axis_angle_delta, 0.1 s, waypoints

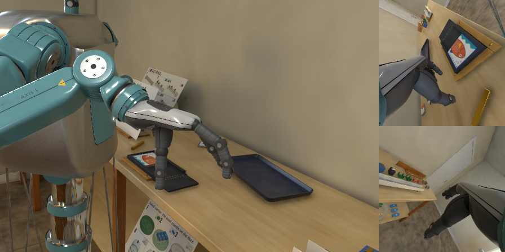R 412 -480 333, 36 -22 -91, 89 -21 40, 96, tips 15 -12 123, 21 106 124, 4 106 125. L 180 431 93, 20 28 -94, -77 64 2, 45, tips 15 -6 125, 15 -88 125, 7 -44 74. Base. Camera 429 -990 572, -5 95 -29, 99 7 7

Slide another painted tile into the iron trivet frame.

right position: -0.1 0.1 0.0; rotation: -0.75 0.31 -0.58 0.1; thumb: 0.0 0.0 0.0; index: 0.0 0.0 0.0
left position: -0.1 0.0 0.0; rotation: 0.36 0.83 0.42 0.1; thumb: 0.0 0.1 0.0; index: 0.0 0.0 0.0; middle: 0.0 0.0 0.0
base: -0.8 1.8 -12.5
